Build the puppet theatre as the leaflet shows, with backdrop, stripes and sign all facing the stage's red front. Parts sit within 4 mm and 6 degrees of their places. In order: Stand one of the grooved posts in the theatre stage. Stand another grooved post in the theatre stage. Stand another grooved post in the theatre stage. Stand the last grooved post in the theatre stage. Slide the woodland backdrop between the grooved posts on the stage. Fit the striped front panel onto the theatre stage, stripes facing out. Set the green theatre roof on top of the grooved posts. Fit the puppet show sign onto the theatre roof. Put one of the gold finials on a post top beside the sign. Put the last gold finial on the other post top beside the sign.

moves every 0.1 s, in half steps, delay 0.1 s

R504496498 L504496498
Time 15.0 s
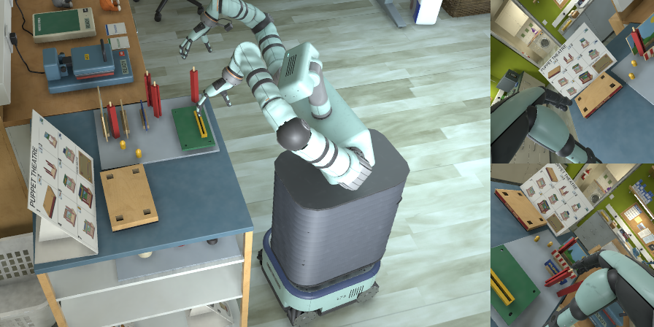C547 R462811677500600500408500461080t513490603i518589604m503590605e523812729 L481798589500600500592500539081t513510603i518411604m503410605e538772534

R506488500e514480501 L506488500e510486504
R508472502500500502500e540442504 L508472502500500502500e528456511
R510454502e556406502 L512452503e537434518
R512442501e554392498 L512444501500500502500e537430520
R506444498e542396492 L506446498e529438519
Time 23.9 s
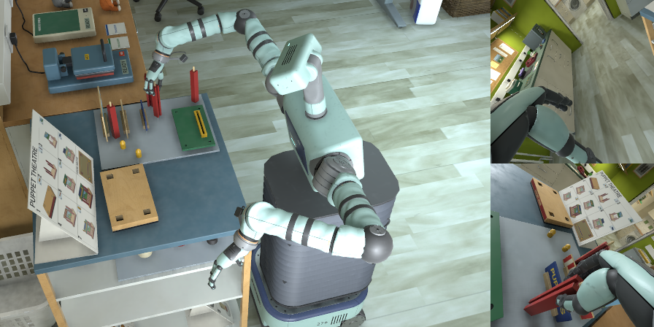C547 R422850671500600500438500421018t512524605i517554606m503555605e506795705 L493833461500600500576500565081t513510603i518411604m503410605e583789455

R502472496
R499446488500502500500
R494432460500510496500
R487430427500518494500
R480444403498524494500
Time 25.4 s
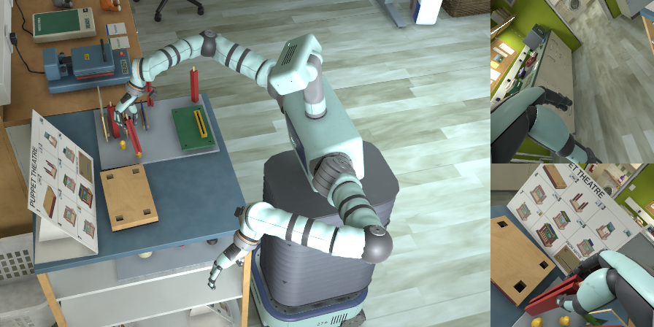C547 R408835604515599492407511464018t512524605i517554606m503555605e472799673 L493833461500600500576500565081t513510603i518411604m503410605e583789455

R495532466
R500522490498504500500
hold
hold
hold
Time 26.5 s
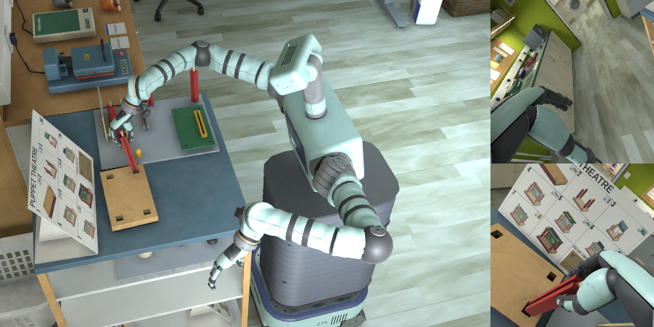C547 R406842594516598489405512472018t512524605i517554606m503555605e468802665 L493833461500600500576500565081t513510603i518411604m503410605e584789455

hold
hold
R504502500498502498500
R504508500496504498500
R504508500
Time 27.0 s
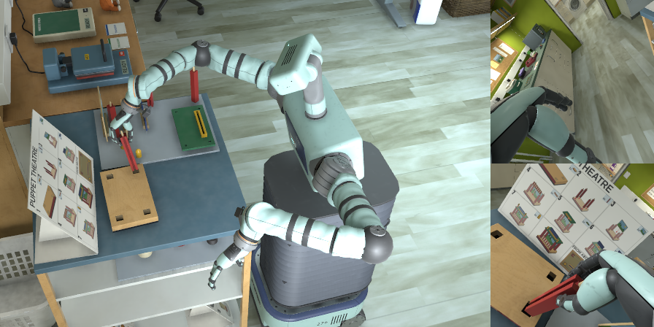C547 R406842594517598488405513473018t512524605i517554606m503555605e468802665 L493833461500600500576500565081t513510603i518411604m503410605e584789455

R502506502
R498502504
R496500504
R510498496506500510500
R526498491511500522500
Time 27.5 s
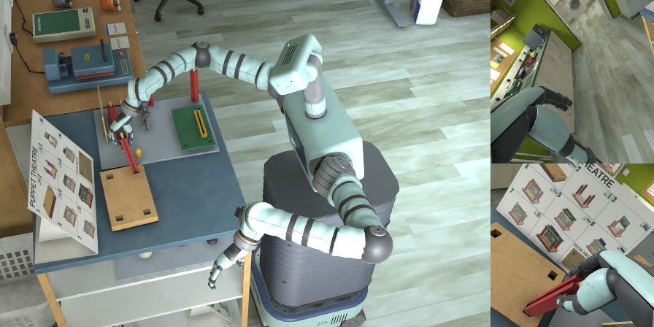C547 R405844594516598487404512474018t512524605i517555606m503555605e468803665 L493833461500600500576500565081t513510603i518411604m503410605e584789455

R533500487511500526500
R533506485509500522500
R522512491505500512500
R510518498
R504516500
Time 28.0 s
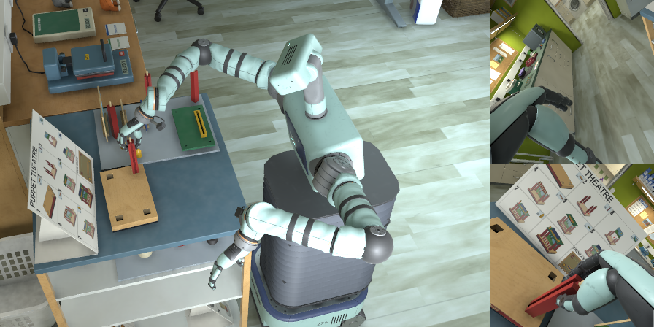C547 R411846591498600495403497474018t512524605i517555606m503555605e469802667 L493833461500600500576500565081t513510603i518411604m503410605e584789455

R502510502 L502496502
R502504502
hold
hold
hold
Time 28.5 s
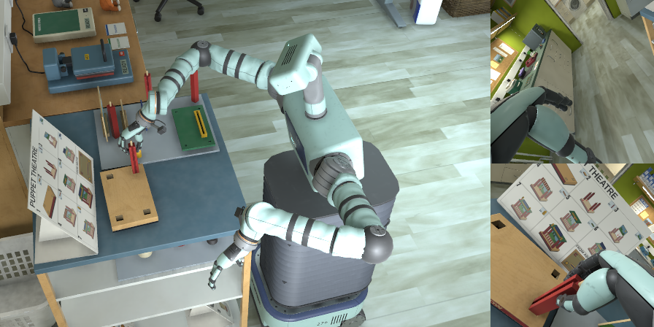C547 R412849591498600495403497474018t512524605i517555606m503555605e468804667 L493833461500600500576500565081t513510603i518411604m503410605e584789455

Rt501507499i500496499m500498499
Rt500502500i500499500m500499500
Rt500499500i500501500m500501500
Rt500499500i500501500m500501500
Rt500498500i500502500m500502500
Rt500498500i500503500m500503500
Rt500495500i500507500m500506500
Rt500491499i500509499m500508499
Rt501493499i500506499m500505499
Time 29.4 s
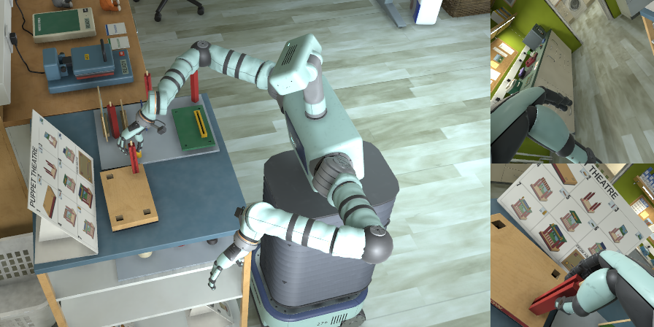C547 R412849591498600495403497474031t512518605i518562606m503562605e468804667 L493833461500600500576500565081t513510603i518411604m503410605e584789455

Rm500503500
hold
hold
hold
hold
hold
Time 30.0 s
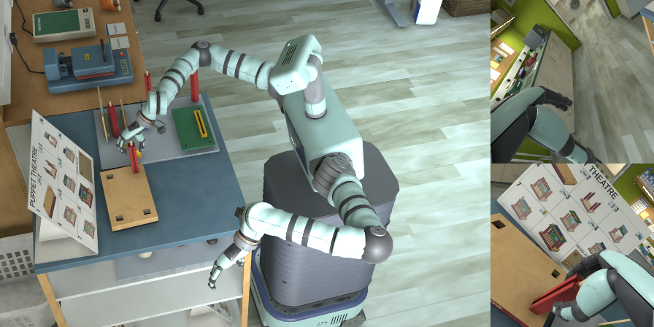C547 R412849591498600495403497474038t513514604i518565605m503565605e468804667 L493833461500600500576500565081t513510603i518411604m503410605e584789455

hold
R502470502t500498500i500502500m500502500
R502444502e502470496
R502434504
R503436512502500500500
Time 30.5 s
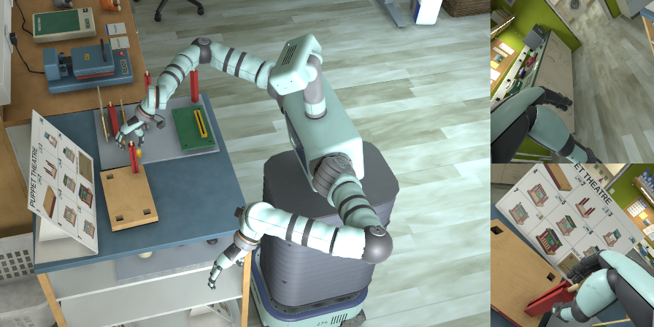C547 R412842591498600495403497474041t513513604i518566605m503567605e469800667 L493833461500600500576500565081t513510603i518411604m503410605e584789455

R502448544502504500500
R501464580500506500500
R501476606500508500500
R503484620502510498500
R503488626502510498500
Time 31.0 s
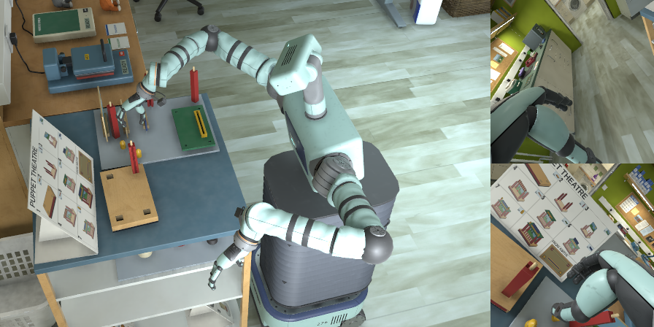C547 R412832614498600496402498480042t513512604i518567605m503567605e478794682 L493833461500600500576500565081t513510603i518411604m503410605e584789455

R503490626502510498500
R503492624502510498500
R503492624502510500500
R503494624502510500500
R503496624502510498500
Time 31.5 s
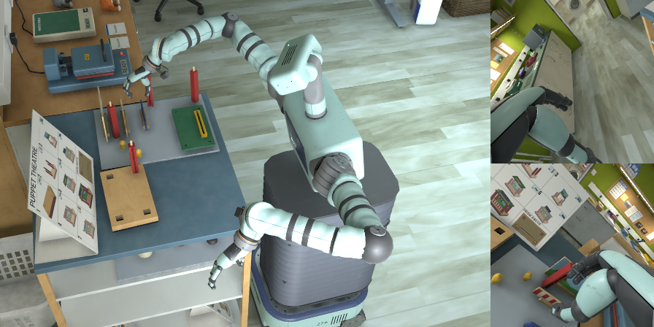C547 R413830648499600498401498489042t513512604i518567605m503567605e495792698 L493833461500600500576500565081t513510603i518411604m503410605e584789455

R501498624502510498500
R501500624502512500500
R503504618504510500500
R503506608504508498500
R503512576502506498500
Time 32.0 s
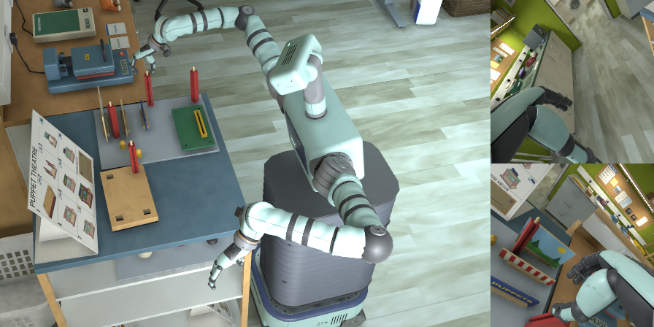C547 R413831678500600499400499498042t513512604i518567605m503567605e506791704 L493833461500600500576500565081t513510603i518411604m503410605e583789455

R502518544500504500500
R501512518
hold
hold
hold
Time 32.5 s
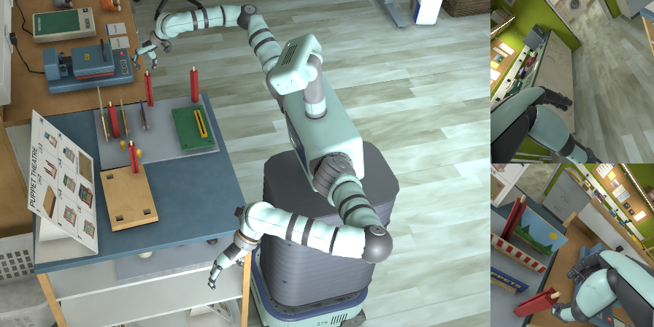C547 R413834687500600499400500500042t513512604i518567605m503567605e509790705 L493833461500600500576500565081t513510603i518411604m503410605e583789455

hold
hold
R502496498
hold
R502496498
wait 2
R502516500t500503500i500497500m500497500
R502536500502502500500t500505500i500495500m500495500
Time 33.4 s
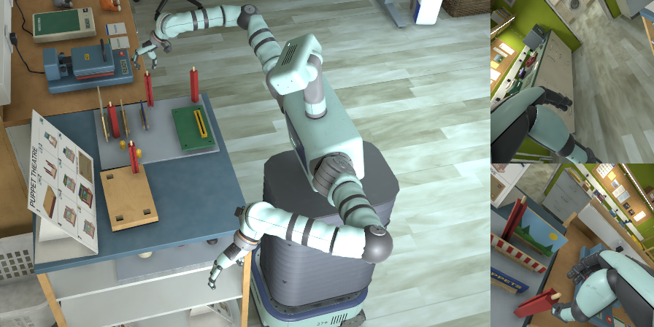C547 R413836686500600500400500500041t513513604i518566605m503567605e508791705 L493833461500600500576500565081t513510603i518411604m503410605e583789455

R502548500t500505500i500495500m500495500
R502550500t500504500i500495500m500495500
R502546500t500504500i500495500m500495500
R502536500i500495500m500495500
R504518500t500503500i500495500m500495500
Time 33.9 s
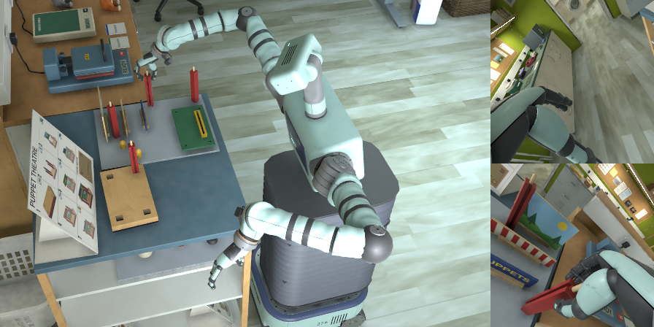C547 R413849687500600500400500501027t513519604i518558605m503559605e507793705 L493833461500600500576500565081t513510603i518411604m503410605e583789455

R504504500t500503500i500495500m500495500
Rt500503500i500495500m500495500
R502496500t500504500i500495500m500495500
Rt500499500i500495500m500494500
Rt500502499i500498499m500499499
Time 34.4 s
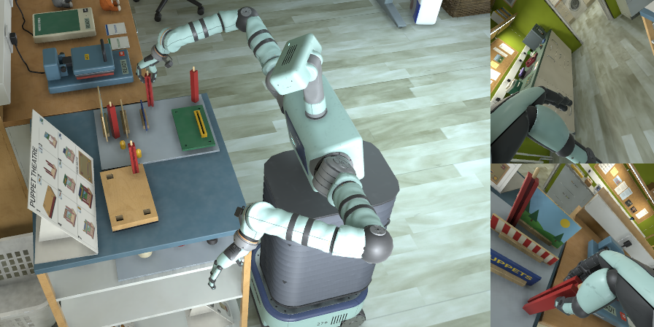C547 R413850687500600500400500501019t513520605i518552606m503552606e507793705 L493833461500600500576500565081t513510603i518411604m503410605e583789455

Rt500508498i500497498m500499498
Rt500511498i500497499m500500499
Ri500496499m500498499
Rt501508499
Ri500494498
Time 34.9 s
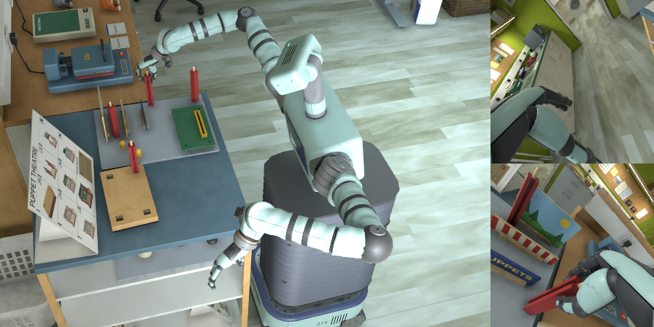C547 R413850687500600500400500501018t513522604i518553606m503553605e507793705 L493833461500600500576500565081t513510603i518411604m503410605e583789455

hold
hold
Ri499496499
hold
Rt500508498
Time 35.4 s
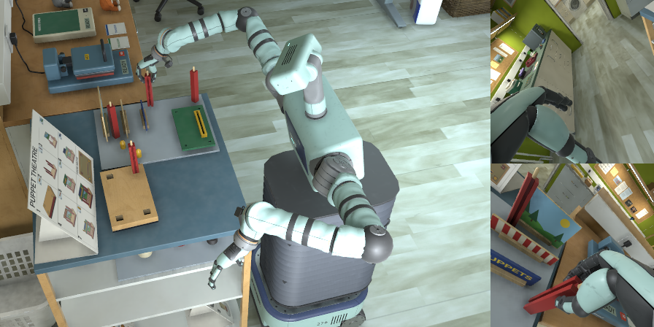C547 R413850687500600500400500501018t513522605i518552605m503553605e507793705 L493833461500600500576500565081t513510603i518411604m503410605e583789455

hold
hold
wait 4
R502470498
R500442492500498500500
R497420474498496502500
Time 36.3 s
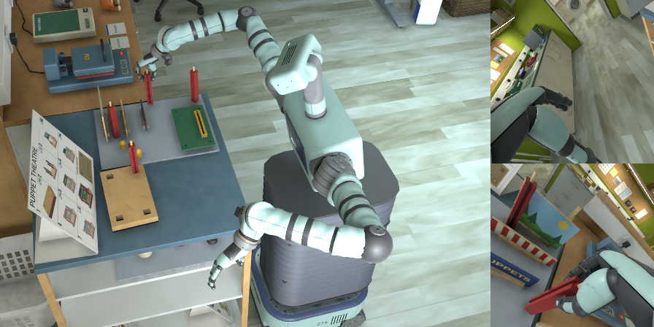C547 R413846686500600500400500501018t513522604i517553605m503553605e507792705 L493833461500600500576500565081t513510603i518411604m503410605e583789455

R494408452498496502500
R487420423496494504500e469496483
R482442401496490504500e457500476
R479464389496488504500e449502470
R479484385494488506500e443508466
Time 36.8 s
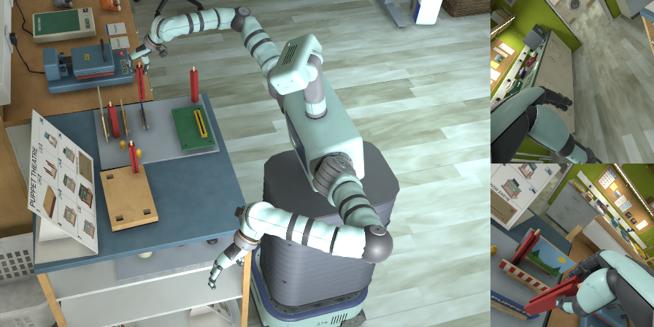C547 R408827664497600497400497493018t513522604i517553605m503553605e499791700 L493833461500600500576500565081t513510603i518411604m503410605e583789455

R479496383492488506500
R479504383492488506500
R479510383492488506500
R481514385494488506500
R481518385494488504500
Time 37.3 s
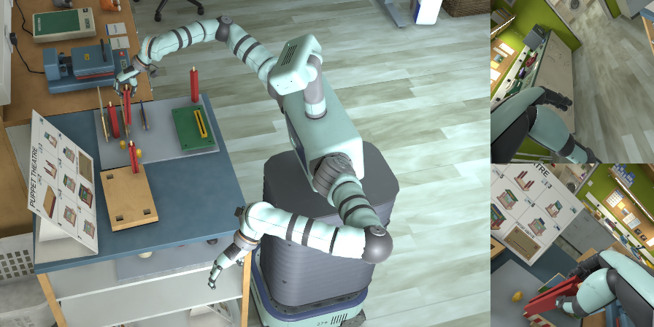C547 R401829631493599490402491482018t513522604i517553605m503553605e484795689 L493833461500600500576500565081t513510603i518411604m503410605e583789455

R479518385492488504500
R479520385492490506500
R481522389492490506500e453520428
R481526393492490504500e459520426
R482526403494490504500
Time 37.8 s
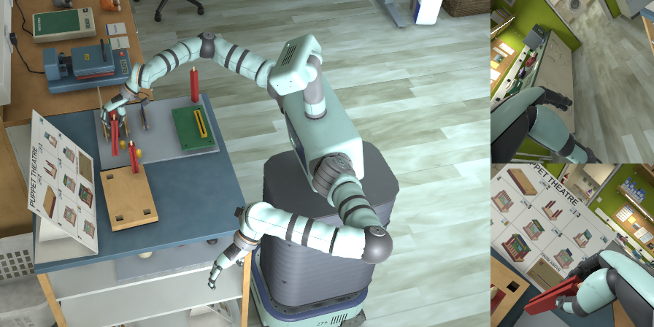C547 R395836600492598483405487473018t513522604i517553605m503553605e470800670 L493833461500600500576500565081t513510603i518411604m503410605e584789455

R489528433496494504500
R495526466
R498516490498498502500
hold
hold
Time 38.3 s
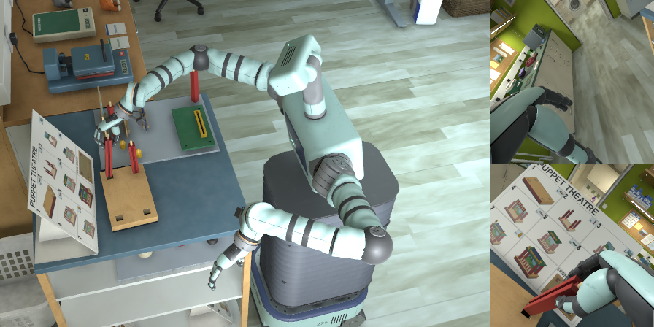C547 R392841589491598481406485470018t513522604i517553605m503553605e467805663 L493833461500600500576500565081t513510603i518411604m503410605e584789455

hold
hold
hold
hold
R502496504
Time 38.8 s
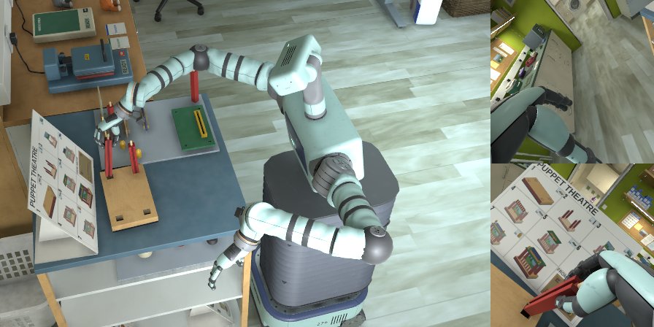C547 R392841590491598481406485470018t513522604i517553605m503553605e467805663 L493833461500600500576500565081t513510603i518411604m503410605e584789455

hold
hold
hold
R504502502498502500500
R504508502496502500500
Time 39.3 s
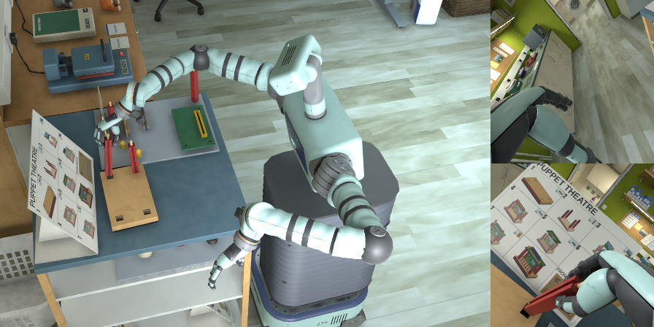C547 R392842590491598480406485470018t513522604i517553605m503553605e467805663 L493833461500600500576500565081t513510603i518411604m503410605e584789455

R504508504
R504506504498500500500
R504502504
R504500506502500498500
R498498494512500495500
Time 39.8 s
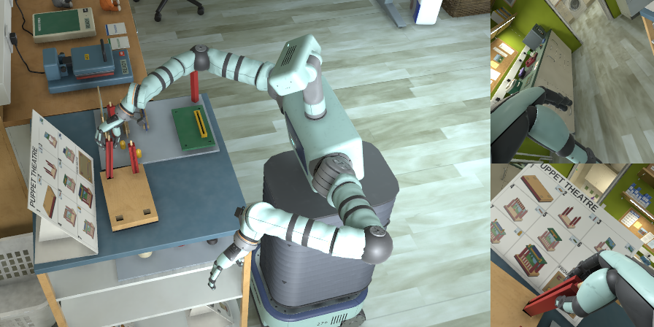C547 R393844591491597479405485471018t513522604i517553605m503553605e467806664 L493833461500600500576500565081t513510603i518411604m503410605e584789455

R491498478520500489500
R487504469524500489500
R489508470522500491500
R495510482512500495500
R500514494
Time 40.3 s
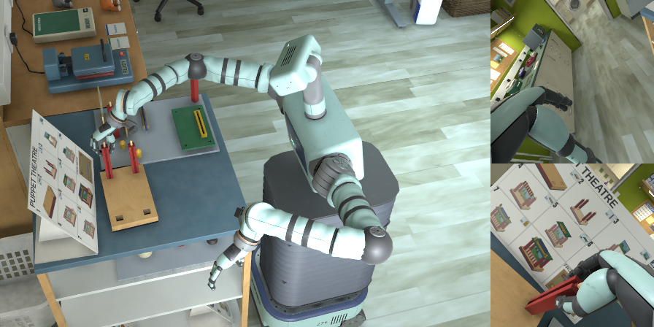C547 R390846584500600497405499469018t513522604i517553605m503553605e463805648 L493833461500600500576500565081t513510603i518411604m503410605e584789455

R502514502
R502510504
hold
hold
hold
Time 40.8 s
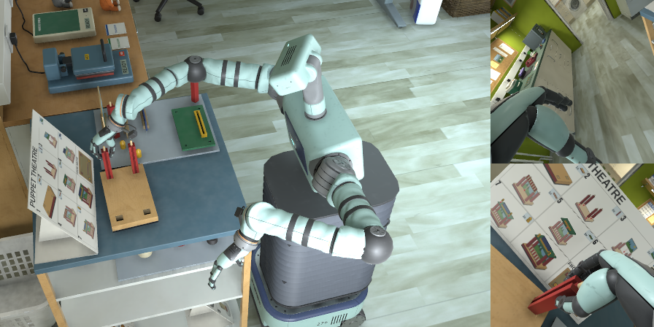C547 R390849584500600497405499469018t513522604i517553605m503553605e463806648 L493833461500600500576500565081t513510603i518411604m503410605e584789455

hold
R502498502t501506499i500497499m500498499
Rt500502500i500499500m500499500
Rt500499500i500501500m500501500
Rt500499500i500501500
Rt500498500i500502500m500502500
Rt500498500i500503500m500503500
Rt500495500i500507500m500507500
Rt500493500i500510500m500509500
Rt500495500i500508500
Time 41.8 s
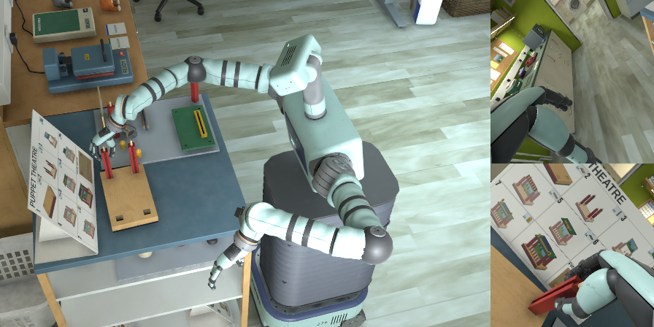C547 R390849584500600497405499469028t513518605i517559606m503559605e463806648 L493833461500600500576500565081t513510603i518411604m503410605e584789455

hold
Rm501502500
hold
hold
hold
R502472502t500498500i500502500m500502500
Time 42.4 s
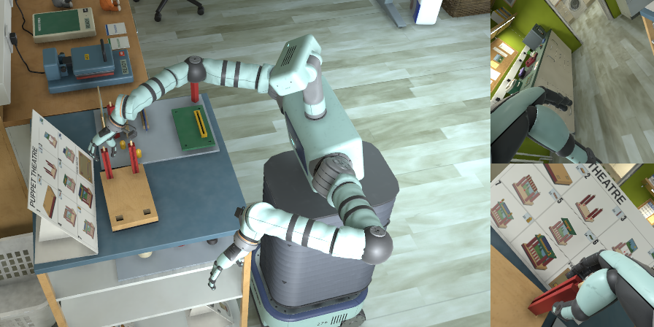C547 R390849584500600497405499469038t513514605i517565606m504565605e463806648 L493833461500600500576500565081t513510603i518411604m503410605e584789455

R502446502
R502432506
R501430512502506500500
R500444540502522500500
R497462570502540500500e509468524
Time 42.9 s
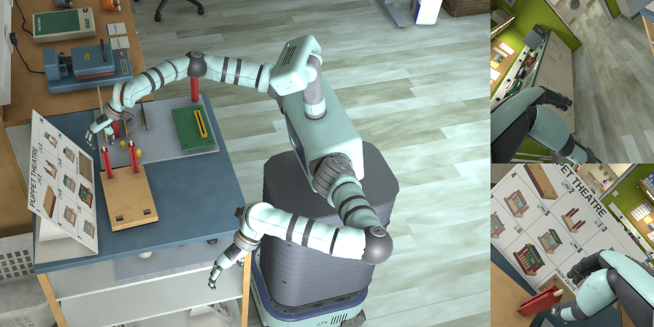C547 R389834588500600498403499477042t512512605i518567606m504567605e464799649 L493833461500600500576500565081t513510603i518411604m503410605e584789455

R494474592500552500500e511470532
R494480602500558500500
R495488606502560500500
R494492604504560500500
R493496606502562498500
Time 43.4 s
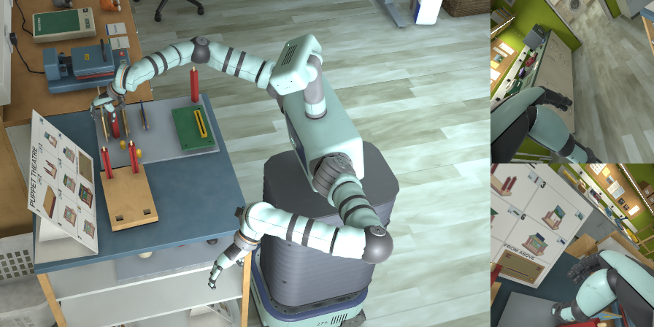C547 R387830615499600499404499530042t512512605i518567606m504567605e467792659 L493833461500600500576500565081t513510603i518411604m503410605e584789455

R494498604502562498500
R494502600502558498500
R496508592502552498500
R497516568502538500500
R498520538502522500500
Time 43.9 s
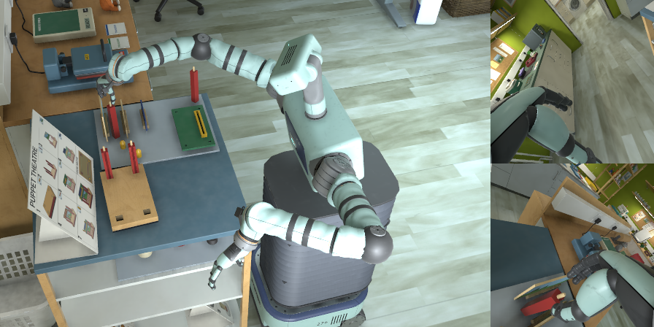C547 R386832638500600499429500570042t512512605i518567606m504567605e468792661 L493833461500600500576500565081t513510603i518411604m503410605e584789455

R501512516502510500500
hold
R504498502
R504498502500500500500
R502500502t500503500i500497500m500497500
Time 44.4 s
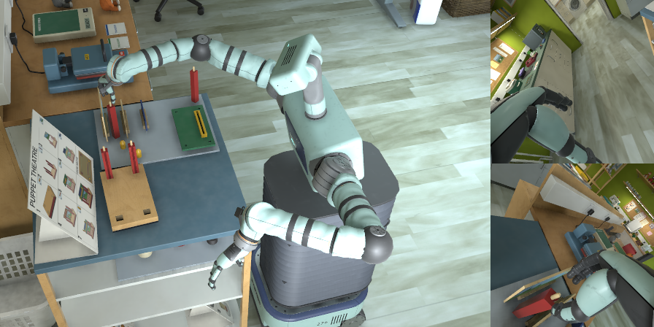C547 R386834642500600500434500575042t512512605i518567606m504567605e468793661 L493833461500600500576500565081t513510603i518411604m503410605e584789455

R502516500t500506500i500495500m500495500
R502536500i500495500m500495500
R502546500t500505500i500494500m500495500e492516494
R502550500t500504500i500494500m500495500
R504544500t500504500i500494500m500495500
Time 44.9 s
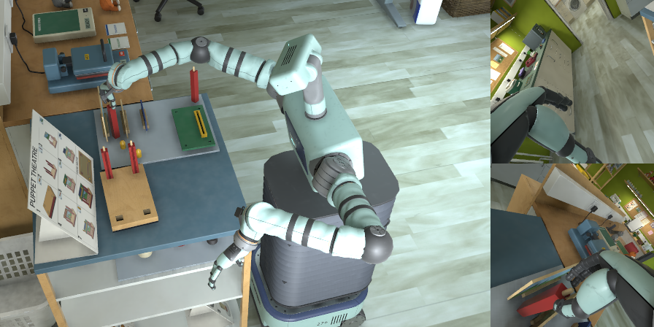C547 R385843641500600500434500575030t513518605i517560606m504561605e467796661 L493833461500600500576500565081t513510603i518411604m503410605e584789455

R504536502t500504500i500493500m500495500
R502520502t500505500i500493500m500495500
Rt500505500i500493500m500495500
Rt500500499i500498500m500495500
Rt500503499i500496499m500499499
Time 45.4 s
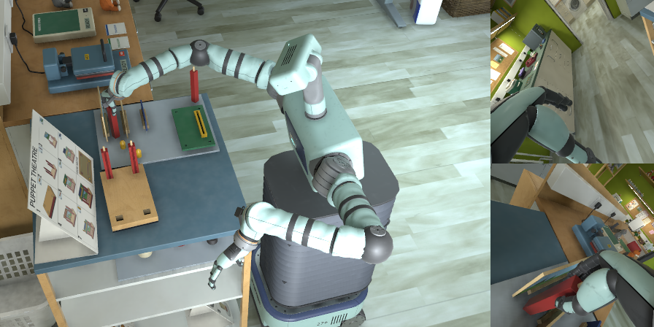C547 R385850641500600500434500575019t512521605i518553606m504553606e467799662 L493833461500600500576500565081t513510603i518411604m503410605e584789455

Rt501508498i500494498m500499499
Rt501512498i500493498m500499499
hold
Rm500498499
Rt501509498
Rm500497499
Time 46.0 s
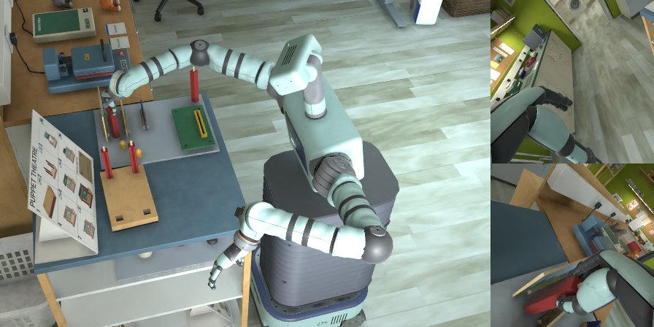C547 R385850641500600500434500575018t513522605i518552606m504554605e467799662 L493833461500600500576500565081t513510603i518411604m503410605e584789455

Ri500496499
hold
hold
Ri499495498
hold
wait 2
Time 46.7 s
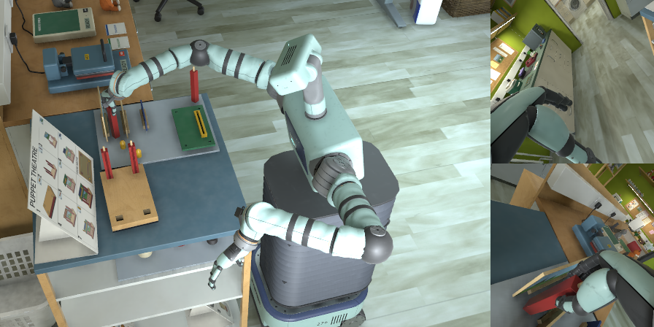C547 R385850641500600500434500575018t513523605i518553606m504554605e467799662 L493833461500600500576500565081t513510603i518411604m503410605e584789455

hold
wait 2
R504470500
R504438498
R506406492500498500500
R511388482498494498500
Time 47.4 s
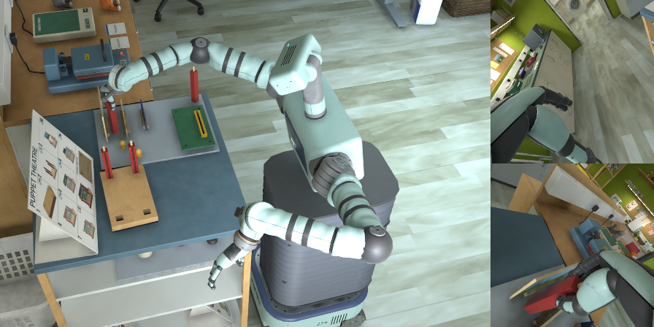C547 R386841641500600500433500575018t513523605i518553606m504554605e467796662 L493833461500600500576500565081t513510603i518411604m503410605e584789455

R517382469498488500500
R522384451496482500500
R529398433496476500500
R536414415494470500500
R540432404494464500500e505468472
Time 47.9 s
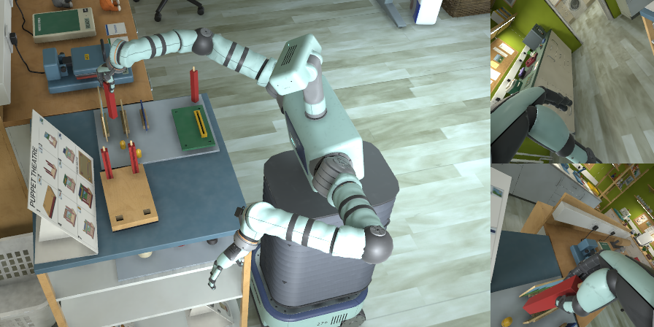C547 R391812627500600497422502562018t513523605i518553606m504554605e469784658 L493833461500600500576500565081t513510603i518411604m503410605e584789455

R544450396492462498500e503472468
R547468390492460498500
R547482388492458498500
R547492384492456496500
R547500386492456496500
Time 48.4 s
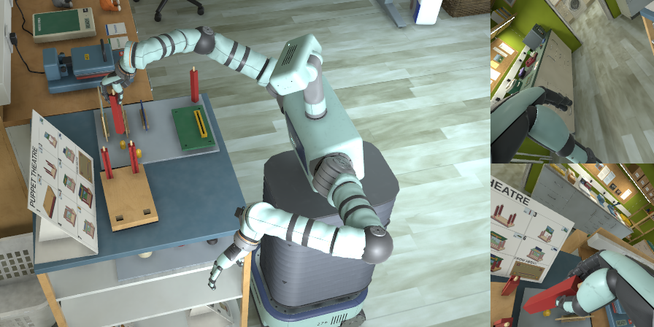C547 R404802593505600491403507524018t513523605i518553606m504554605e470778648 L493833461500600500576500565081t513510603i518411604m503410605e584789455

R547512386490458496500
R547522388492458494500
R543538394494460494500
R540556400494464496500
R536574411494468496500
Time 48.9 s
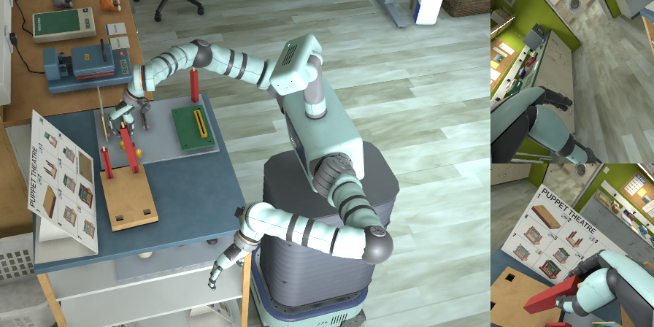C547 R416811562514599490402512486018t513523605i518553606m504554605e467784635 L493833461500600500576500565081t513510603i518411604m503410605e584789455

R529592429494472496500
R520604451494480496500
R515606471496488498500
R509586488498494500500
R504560498
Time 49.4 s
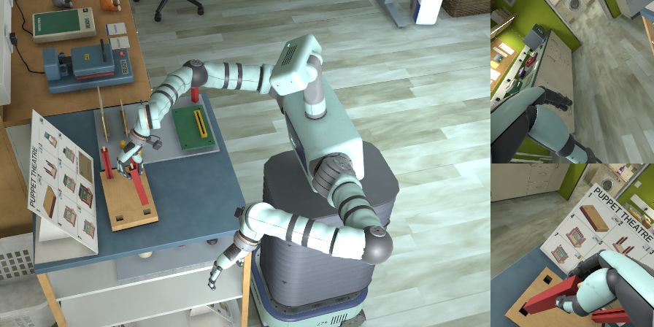C547 R421837549518598490406514469018t513523605i518553606m504554605e464799631 L493833461500600500576500565081t513510603i518411604m503410605e584789455

R502528502
R504506504
hold
hold
R500502504500502498500
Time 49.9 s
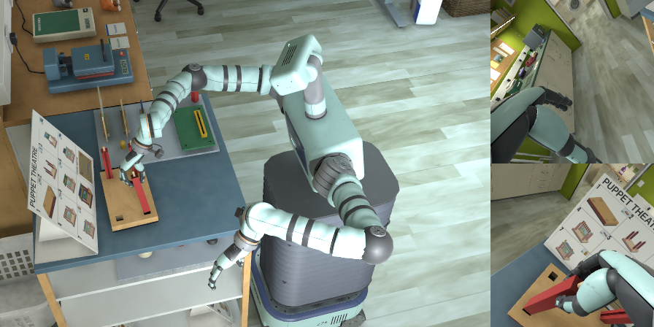C547 R421841549518598490406514469018t513523605i518553606m504554605e463802631 L493833461500600500576500565081t513510603i518411604m503410605e584789455

R498508504500504496500
R500508504
R500506504
R498502506
R498498506502500502500
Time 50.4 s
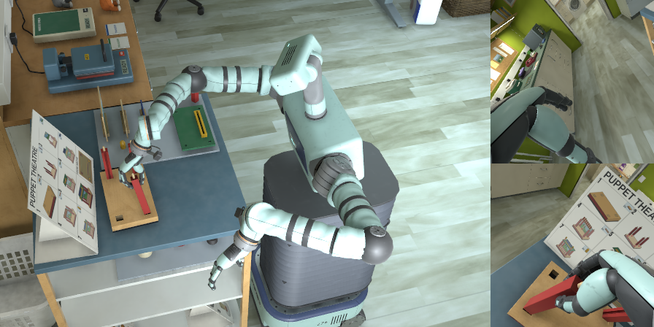C547 R420844549519598490406516471018t513523605i518553606m504554605e463803631 L493833461500600500576500565081t513510603i518411604m503410605e584789455

R510498498505500512500
R524498491511500522500
R533500487513500525500e505480484
R533506487511500520500
R522512493505500512500
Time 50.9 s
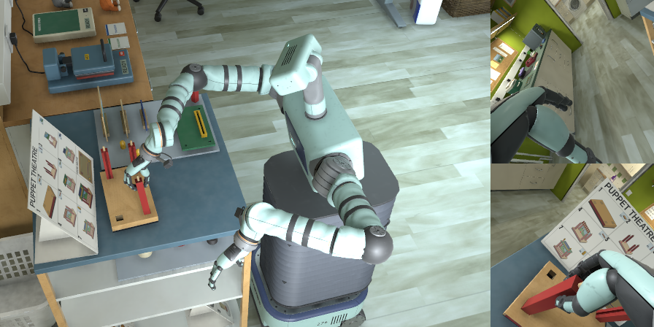C547 R425845547503600499404502472018t513523605i518553606m504554605e464799628 L493833461500600500576500565081t513510603i518411604m503410605e584789455

R510516498
R504516502
R502512504
hold
hold
